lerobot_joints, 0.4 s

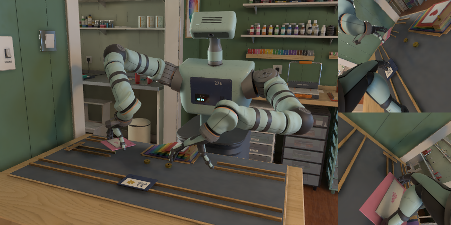R joints 118 50 -120 89 -105 117 -49, 500 -258 869, -8 1 -100, -54 -84 3, 81, tips 12 -24 95, 18 97 99, 3 98 100. L joints 74 44 -48 86 116 -81 -19, 567 65 873, 8 -1 -100, -1 100 -2, 81, tips 13 26 94, 18 -104 95, 3 -105 96. Torso joints 171. Base. Camera 1412 341 1267, -89 -38 -24, -39 92 2
{"right_j1.pos": 117.9, "right_j2.pos": 50.3, "right_j3.pos": -120.4, "right_j4.pos": 89.1, "right_j5.pos": -105.4, "right_j6.pos": 116.6, "right_j7.pos": -49.3, "right_grip.pos": 100, "right_thumb_x.pos": 12.4, "right_thumb_y.pos": -24.3, "right_thumb_z.pos": 95.0, "right_index_x.pos": 17.8, "right_index_y.pos": 97.5, "right_index_z.pos": 99.4, "right_middle_x.pos": 3.4, "right_middle_y.pos": 97.9, "right_middle_z.pos": 100.1, "left_j1.pos": 73.8, "left_j2.pos": 43.8, "left_j3.pos": -47.9, "left_j4.pos": 85.7, "left_j5.pos": 116.0, "left_j6.pos": -81.4, "left_j7.pos": -19.3, "left_grip.pos": 100, "left_thumb_x.pos": 12.6, "left_thumb_y.pos": 25.9, "left_thumb_z.pos": 94.0, "left_index_x.pos": 17.8, "left_index_y.pos": -103.5, "left_index_z.pos": 94.7, "left_middle_x.pos": 3.5, "left_middle_y.pos": -104.9, "left_middle_z.pos": 95.8, "t1.pos": 171.3, "forward.pos": 0.0, "left.pos": 0.0, "turn_left.pos": 0.0}

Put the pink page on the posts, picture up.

{"right_j1.pos": 114.4, "right_j2.pos": 51.9, "right_j3.pos": -112.1, "right_j4.pos": 96.5, "right_j5.pos": -99.8, "right_j6.pos": 119.0, "right_j7.pos": -30.2, "right_grip.pos": 100, "right_thumb_x.pos": 12.8, "right_thumb_y.pos": -23.7, "right_thumb_z.pos": 95.7, "right_index_x.pos": 17.7, "right_index_y.pos": 94.3, "right_index_z.pos": 100.9, "right_middle_x.pos": 3.4, "right_middle_y.pos": 97.3, "right_middle_z.pos": 100.4, "left_j1.pos": 73.8, "left_j2.pos": 43.8, "left_j3.pos": -47.9, "left_j4.pos": 85.7, "left_j5.pos": 116.0, "left_j6.pos": -81.4, "left_j7.pos": -19.3, "left_grip.pos": 100, "left_thumb_x.pos": 12.6, "left_thumb_y.pos": 26.0, "left_thumb_z.pos": 94.0, "left_index_x.pos": 17.8, "left_index_y.pos": -104.4, "left_index_z.pos": 94.7, "left_middle_x.pos": 3.5, "left_middle_y.pos": -104.9, "left_middle_z.pos": 95.8, "t1.pos": 171.2, "forward.pos": 0.1, "left.pos": 0.0, "turn_left.pos": 0.0}
